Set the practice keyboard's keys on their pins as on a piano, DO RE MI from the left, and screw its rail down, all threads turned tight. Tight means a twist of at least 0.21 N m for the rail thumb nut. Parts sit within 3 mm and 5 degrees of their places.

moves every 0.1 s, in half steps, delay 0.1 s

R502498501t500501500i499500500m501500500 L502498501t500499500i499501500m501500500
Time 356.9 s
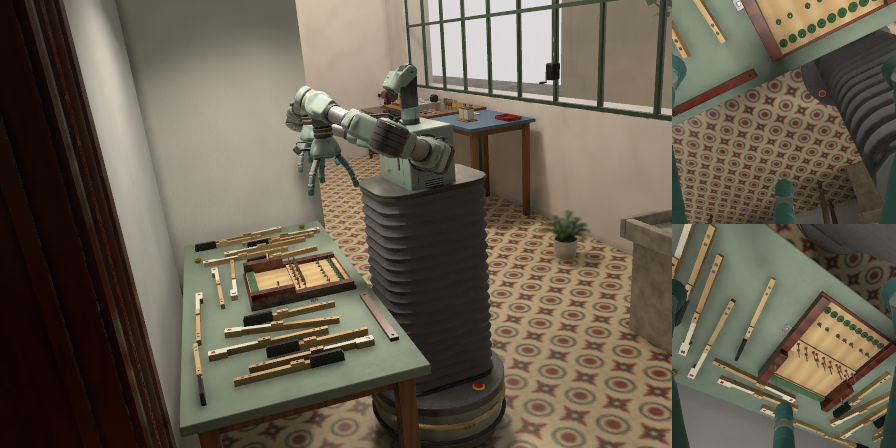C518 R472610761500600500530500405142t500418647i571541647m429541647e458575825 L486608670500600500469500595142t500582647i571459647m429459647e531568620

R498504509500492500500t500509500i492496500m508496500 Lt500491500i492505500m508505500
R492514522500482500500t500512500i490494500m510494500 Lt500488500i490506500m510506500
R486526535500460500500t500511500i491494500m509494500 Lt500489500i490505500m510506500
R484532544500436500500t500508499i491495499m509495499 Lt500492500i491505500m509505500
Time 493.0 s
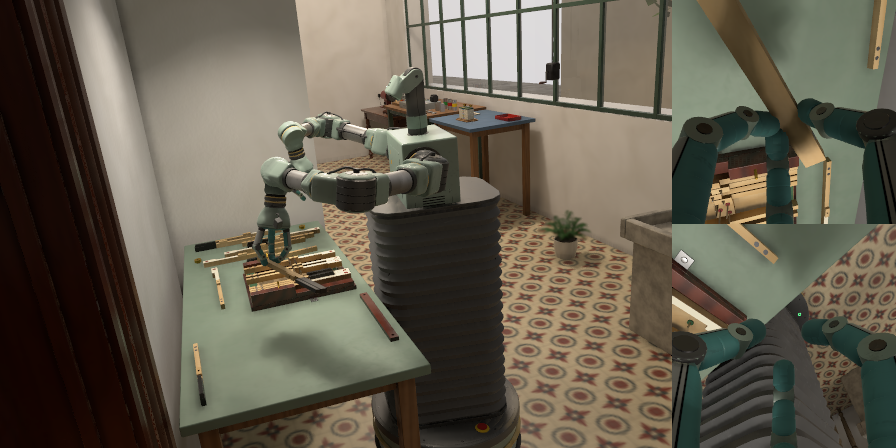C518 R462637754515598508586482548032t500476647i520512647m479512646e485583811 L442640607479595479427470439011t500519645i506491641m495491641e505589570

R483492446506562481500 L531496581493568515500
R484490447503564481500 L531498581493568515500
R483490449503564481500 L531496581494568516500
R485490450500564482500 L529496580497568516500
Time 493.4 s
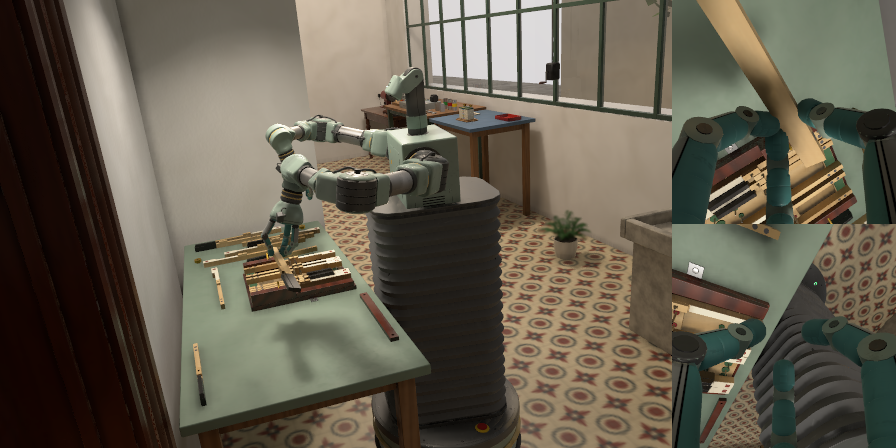C518 R459635745528596505595472514032t500476647i520512647m479512646e478585802 L446640620464592485412461472011t500519645i506491641m495491641e506589570

R485490450498562480500 L529496580499570517500
R485492450496562480500 L529498580500570516500
R483492449494562482500 L529498580501570517500
R485492450493564484500 L528496579504568517500
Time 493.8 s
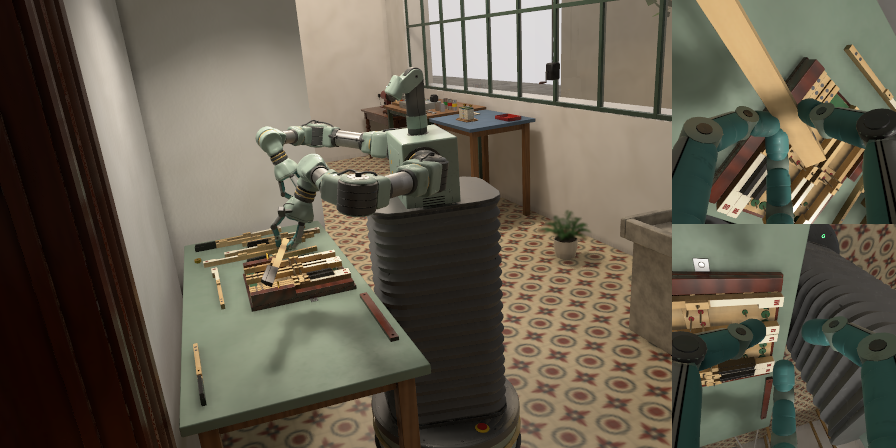C518 R456634736538592492590461481032t500476647i520512647m479512646e474589798 L450640634453588500412453508011t500519645i506491641m495491641e506591569

R485490450491564482500 L528496579504568517500
R486490451490564484500 L528496579507568516500
R486490451489564485500 L528498579507570516500
R487490450488564487500 L528498579510570516500e504526495
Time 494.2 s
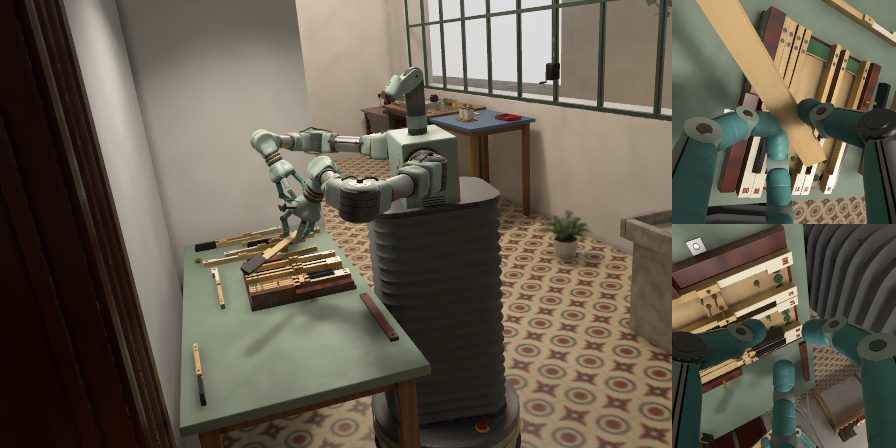C518 R453633727541588474574452453032t500476647i520512647m479512646e472596796 L454640647449583521426445538011t500519645i506491641m495491641e507595569

R487492450485564487500 L525496579511570515500e499522502
R487490450485564487500 L525496579512568513500
R487492450483564489500 L525498579514568512500
R487490450482564490500 L524496580515568510500
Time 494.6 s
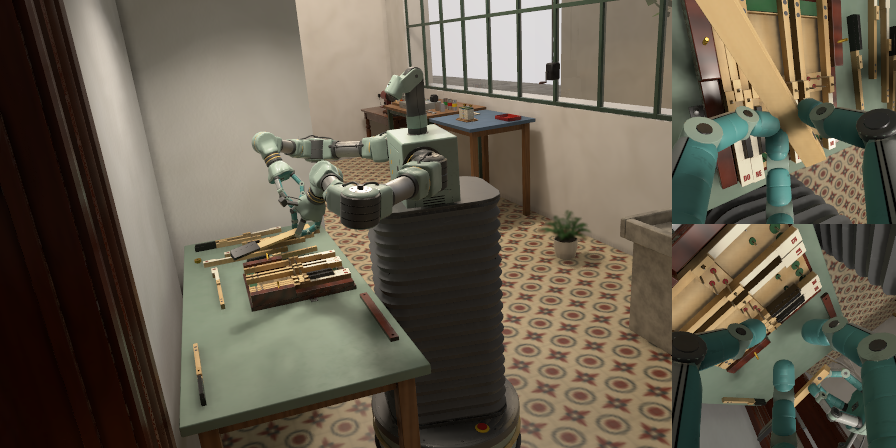C518 R450632718534582454549443434032t500476647i520512647m479512646e473605797 L458640661455577545451437560011t500519645i506491641m495491641e507598568

R489490448481564492500 L525496582516568509500
R488490446481562494500 L527496591515564507500
R487488441483558496500 L531496600513558506500
R487488444486544498500 L527496591510540503500
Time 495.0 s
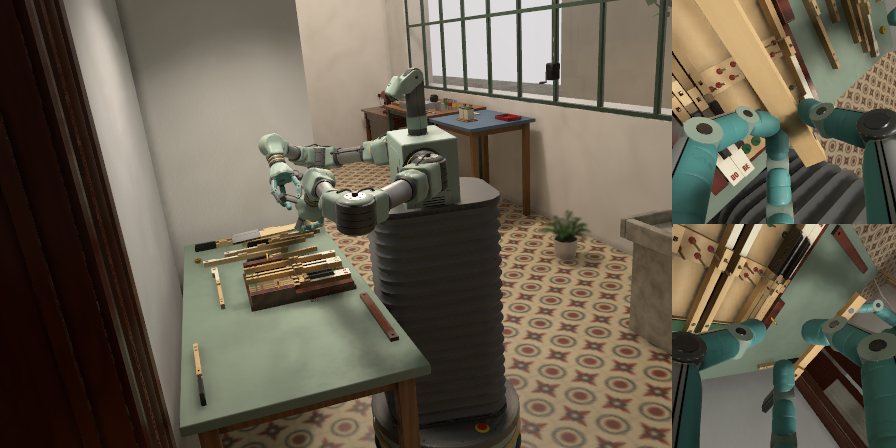C518 R448630709519575437522434428032t500476647i520512647m479512646e475614798 L463639675473571565478430568011t500519645i506491641m495491641e503603571

R489490451491528498500 L523498572506524502500e455506541
R493492468496514499500 L515498541
R497496482497506500500
hold
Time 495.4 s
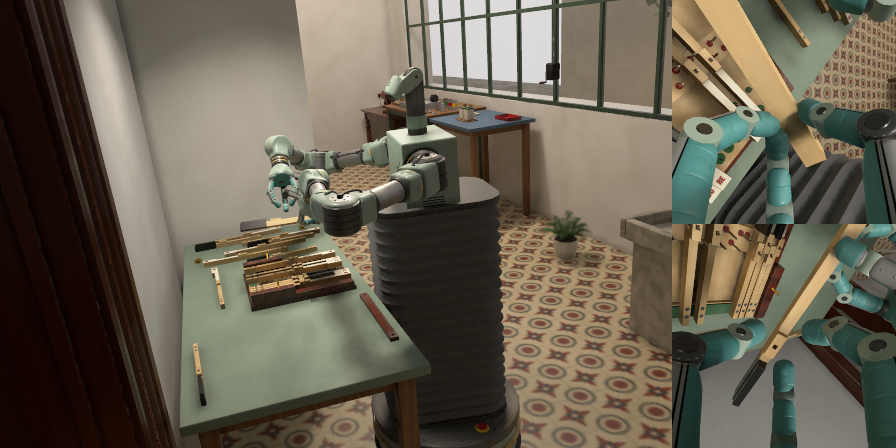C518 R445629701506571430506430429032t500476647i520512647m479512646e474618796 L466639688485568572492427568011t500519645i506491641m495491641e495604578

L504498501502500501500
hold
hold
hold
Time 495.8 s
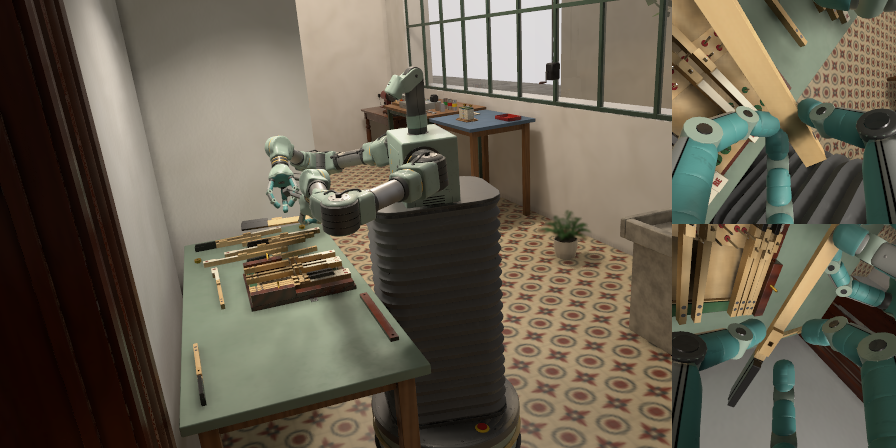C518 R445629700505571430506429429032t500476647i520512647m479512646e474619795 L467639689485567572493426567011t500519645i506491641m495491641e495604579

hold
hold
L500498497
R503496503
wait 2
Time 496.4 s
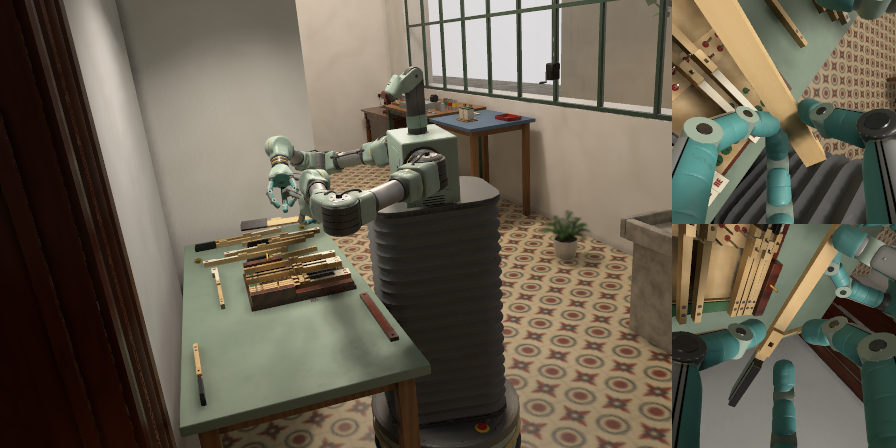C518 R445629700505571430506429430032t500476647i520512647m479512646e474619795 L466639688485567572493426567011t500519645i506491641m495491641e495604578

R503498500
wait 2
R504502493
R504506485
R505512475
R506516468
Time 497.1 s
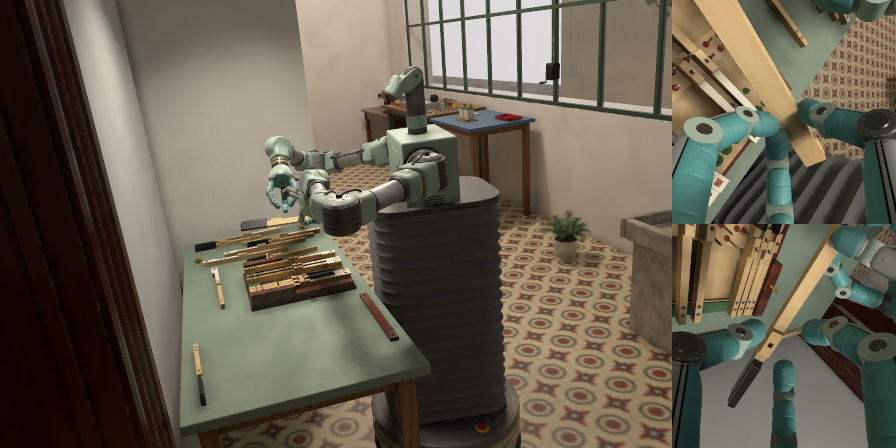C518 R445629699505571429506429430032t500476647i520512647m479512646e474619795 L466639688485567572493426567011t500519645i506491641m495491641e495604578

R507522464501498498500
R507526464
R506528465
R505528470
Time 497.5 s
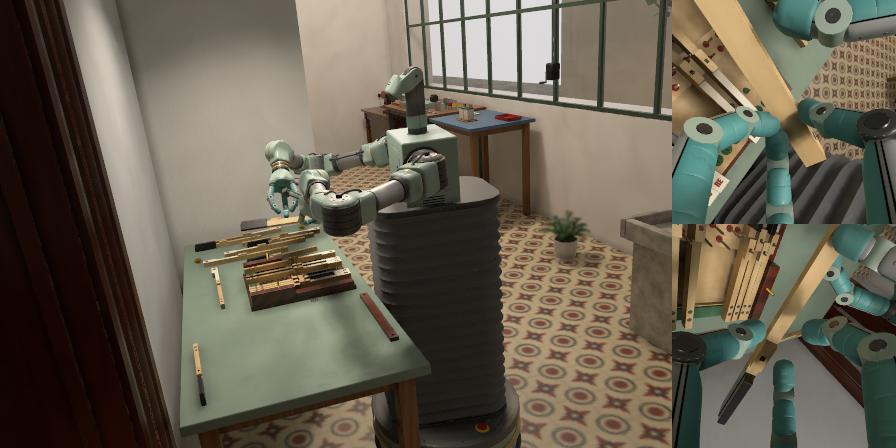C518 R446633694506571430506430429032t500476647i520512647m479512646e472621791 L466639688484567572493426567011t500519645i506491641m495491641e495604578

R505522475
R504514483
R503506490
hold
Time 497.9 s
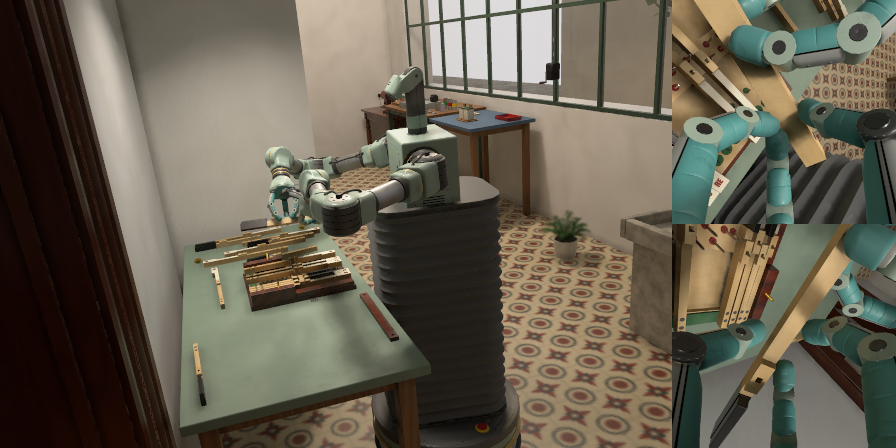C518 R446637689507571430506430429032t500476647i520512647m479512646e471624788 L466639688485567572493426567011t500519645i506491641m495491641e495604578

hold
Rt500504500i497498500m503498500
Rt500511500i490494500m510494500
Rt500507497i491494496m509495496
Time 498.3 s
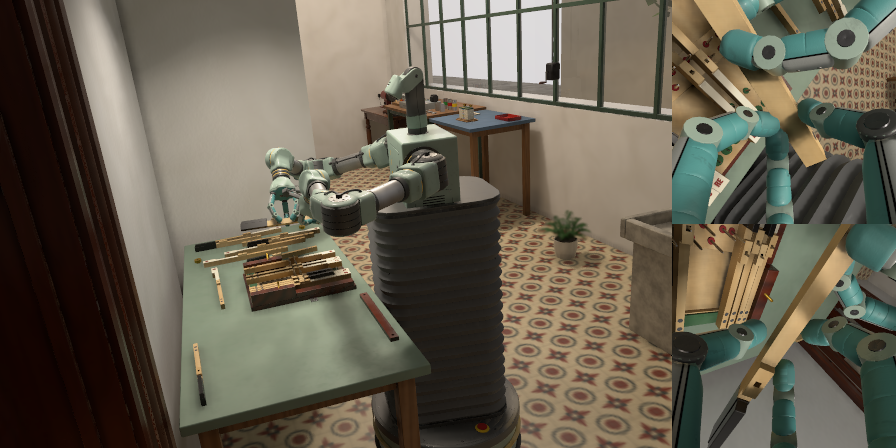C518 R446638689507571430506430429029t500478647i519511647m480511646e471624787 L466639688485567572493426567011t500519645i506491641m495491641e495604578

Rt500502500i498499500m502499500
Rt500501500i499499500m503498500
Rt500514495i488492494m512492495
Rt500524487i474484481m526485482
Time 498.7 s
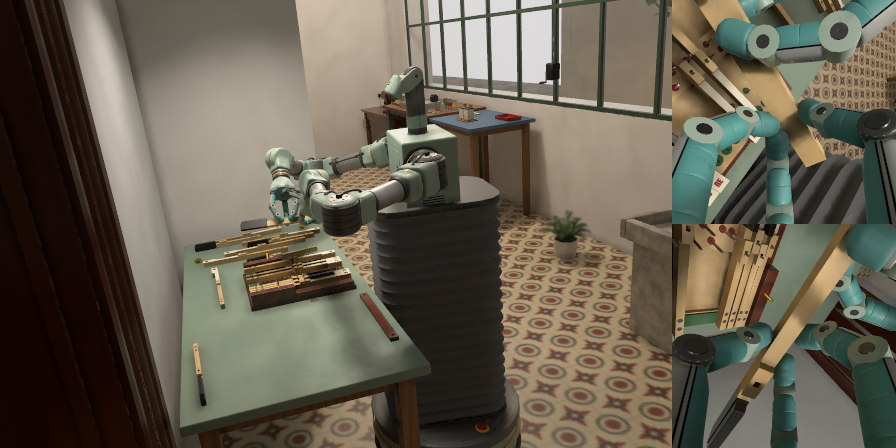C518 R446638689507571430506430429017t500482647i514509646m486508646e471624787 L466639688485567572493426567011t500519645i506491641m495491641e495604578

Rt500529482i469481473m531481473
Rt500526484i479483482m521483481
Rt500524486i481483484m518483484
Ri479484483m517483485
Ri480484483m516483485
Rt500523487i481485484m515483487
Rm514483487
Rt500522488i482485485m513483488
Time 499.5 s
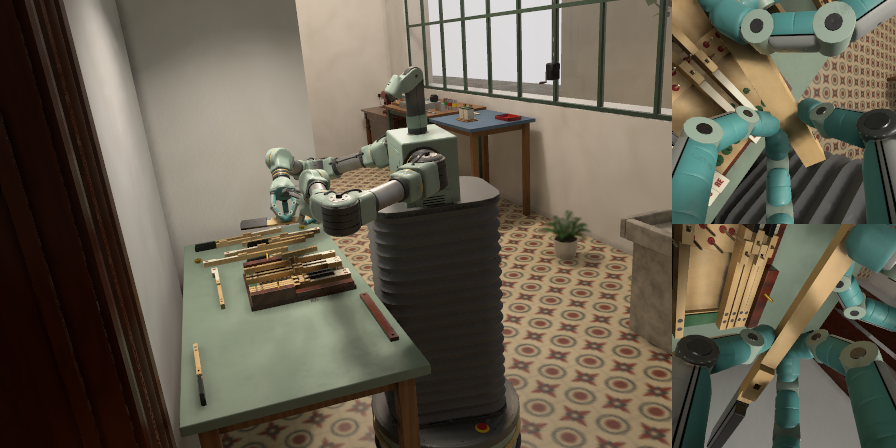C518 R446638689507571430506430429006t500485646i505507643m494507643e471624787 L466639688484567572493426567011t500519645i506491641m495491641e495604578

Ri483485485 Lt500485493i489510492m511510492
Rt500521488i483486486m517487486 Lt500499500i499500500m501500500
Lt500501500i501499500m499499500
Ri484487487 Lt500503500i502499500m498499500
Rt500521489m516487487 Lt500503500i503499500m497499500
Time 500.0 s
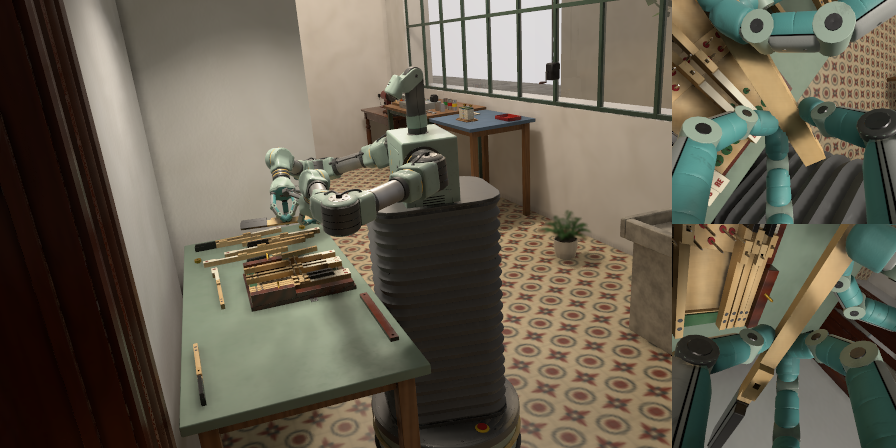C518 R446638689507571430506430429006t500485646i505507643m494507643e471624787 L466639688484567572493426567015t500522646i507490642m494489642e495604578

Lt500506500i509497502m491497502
Lt500506500i512497503m488497503
Rt500520489 Lt500503500i512497503m488498503
Li509498503m491499503
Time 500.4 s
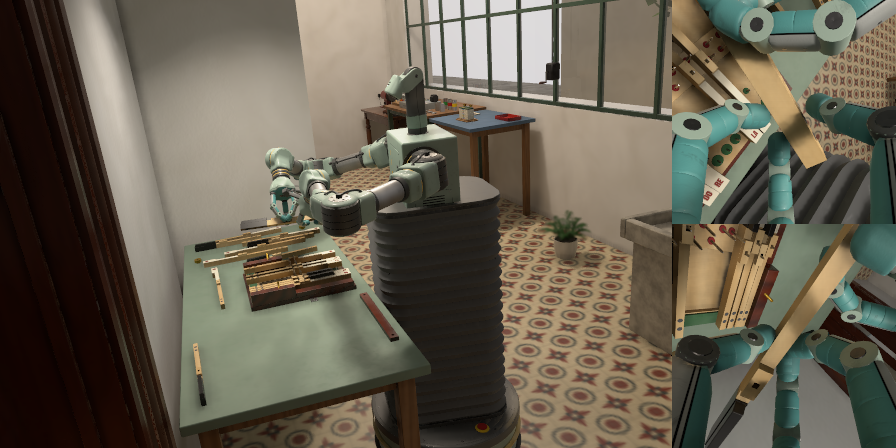C518 R446638689507571430506430429006t500485646i505507643m494507643e471624787 L466639688484567572493426567030t500528646i516487644m485487644e495604578

Ri485487488m515488488 Lm494499502
L503494497i503500501m496499501
Rt500519489 L505486488
L508472475i502500500
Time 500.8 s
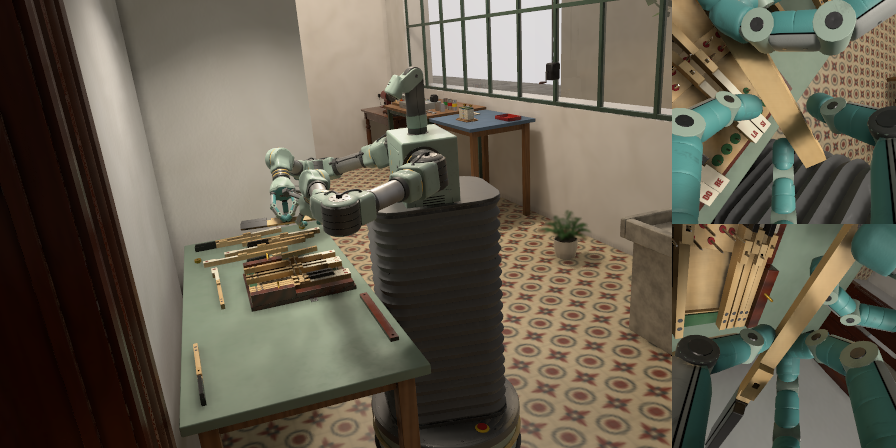C518 R446638689507571430506430429006t500485646i505507643m494507643e471624787 L466639688484567572493426567038t500528646i523486646m477486646e495604578

L512460461i501500500
L514452452
L514448449
L513454454
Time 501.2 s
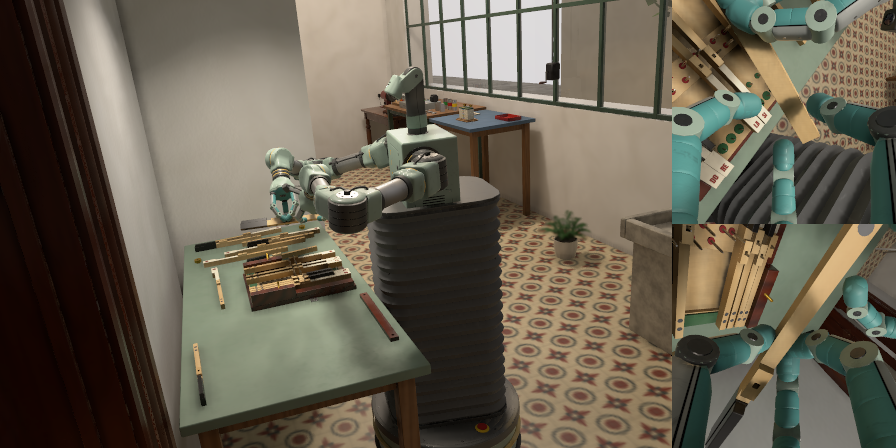C518 R446638689507571430506430429006t500485646i505507643m494507643e471624787 L468633682484567572493426567039t500528646i524486646m476486646e499602574

L511464465
L508476478
hold
hold
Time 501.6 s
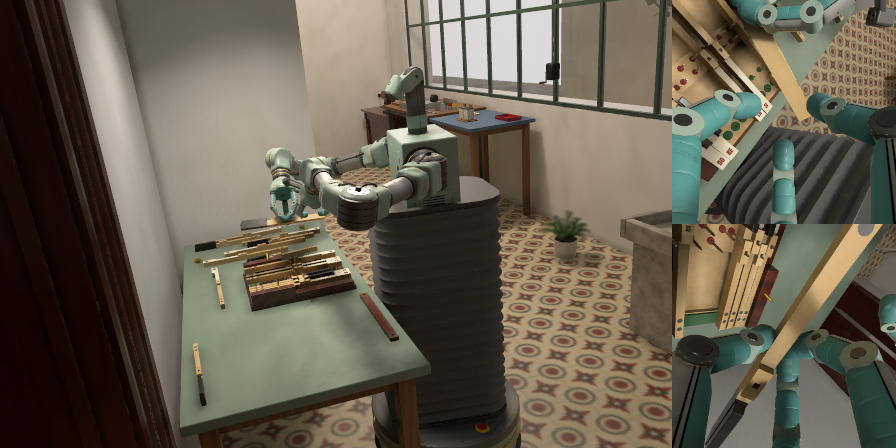C518 R446638689507571430506430429006t500485646i505507643m494507643e471624787 L469628676484567572493426567039t500528646i524486646m476486646e505599569

hold
hold
R502516501500494500500 L505502478496498499500i499501500m500501500
R502532501503484500500 L510506451490494499500t500493498i491505497m509506497
R500542500507464501500 L516512414475486495500t500497500i498501500m502502500
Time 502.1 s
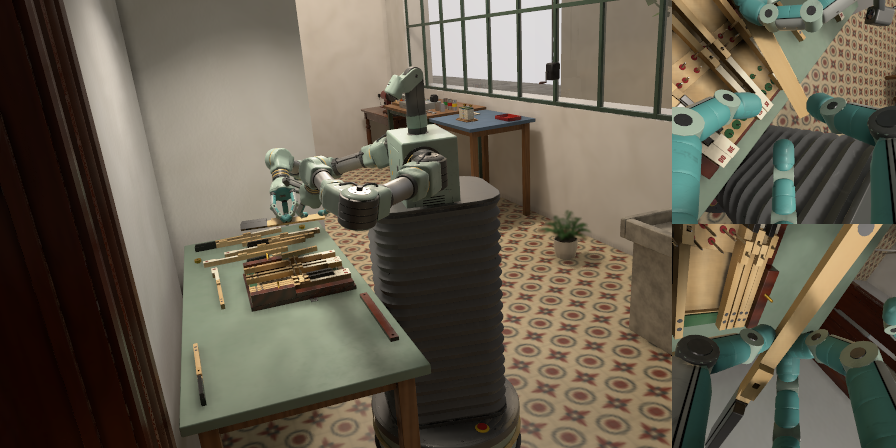C518 R446640689509571430508430429006t500485646i505507643m494507643e471625787 L470628673484569571492427568036t500526646i522487646m478487646e508598568

R501538498513448503500 L522516388462478489500t500494498i493504497m507504497
R500532497515436504500 L525518369450470484500t500487495i484509492m516509492
R500530497516432506500 L526518362447466482500t500499500i498501500m502501500
R498528499516430506500 L524520360446466478500t500495499i493504498m507504498
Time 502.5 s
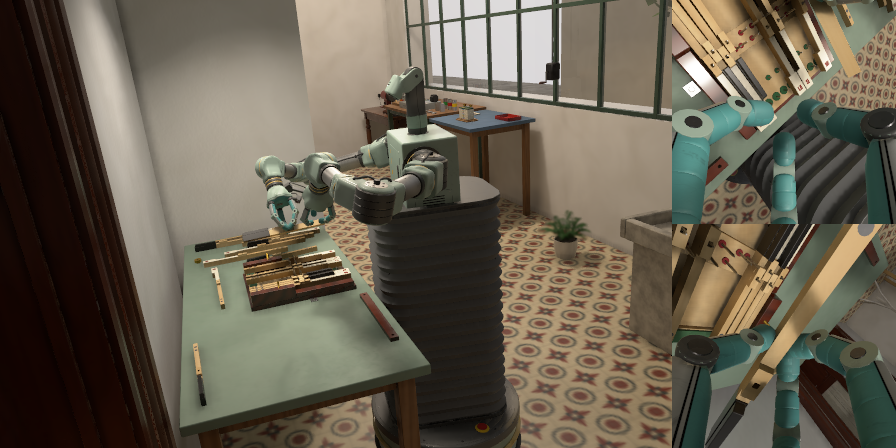C518 R446646689525576440528435430006t500485646i505507643m494507643e468622782 L472631656481582554479443579013t500516643i512493642m488493641e515594563

R498526499516430509500 L524520360447466476500t500508504i510494506m490494506e540460487
R498524499514430512500 L524520360447466473500i508495504
R501524498512430513500 L524520360448466472500
R501524498511430515500 L523520365452468470500
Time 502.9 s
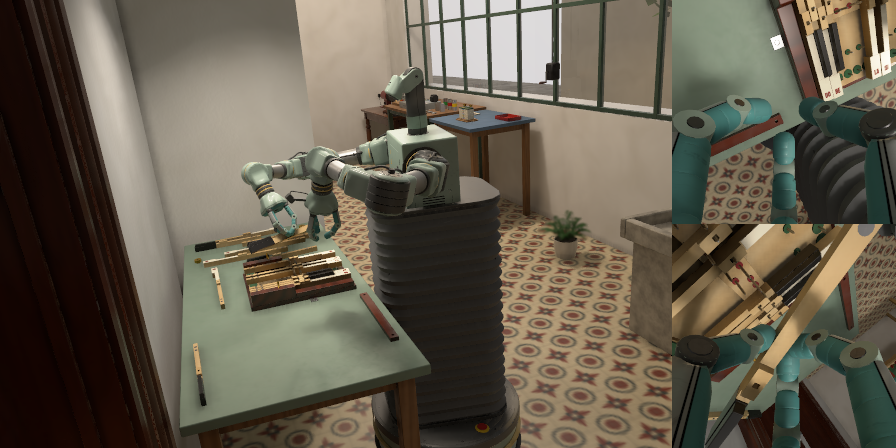C518 R446651689542582460556442441006t500485646i505507643m494507643e463613771 L476636632485596525458471586027t500522646i518489646m482489646e523588560

R501526498511428515500 L521520373458472469500m498499500
R500526500510428516500 L517516396470478477500
R502526501509428518500 L514510425480488486500
R499526504506430518500 L509504458
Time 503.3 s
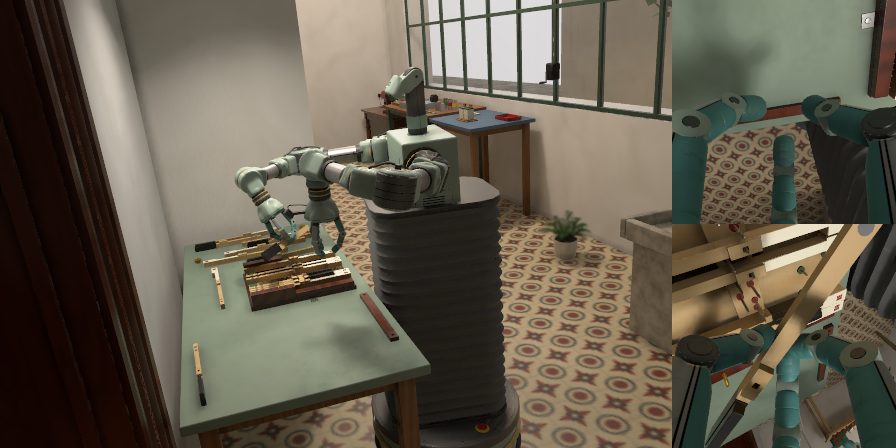C518 R446656689546587483580451466006t500485646i505507643m494507643e460605758 L480639611499600503442497582031t500524647i520488647m479488647e528586558

R499524507504430517500
R495522512503430518500 L503498497
R493520515501430517500
R490516518500430518500
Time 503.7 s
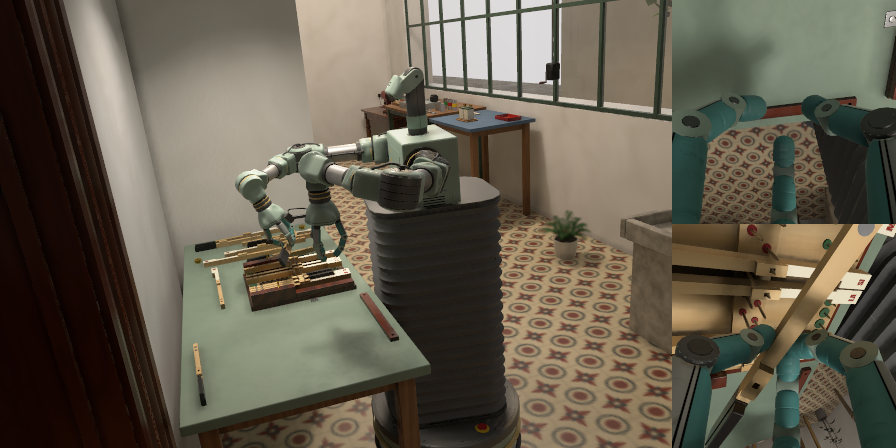C518 R445660690541591503591459499006t500485646i505507643m494507643e460600748 L480640607500600500441500581032t500524647i520488647m479488647e530587557

R492514519499430517500
R492510522496430517500
R491508523493430518500
R489506525491430516500
